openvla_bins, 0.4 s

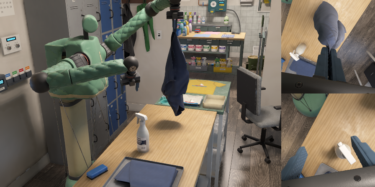R -68 -19 1807, -6 70 71, 94 -20 28, 83. L 230 -430 1989, 3 94 34, 100 0 -10, 3. Base. Camera 1861, -3 -94 -35

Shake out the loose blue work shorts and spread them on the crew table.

148 113 166 148 158 151 192 136 121 148 130 168 143 0 128 128 128
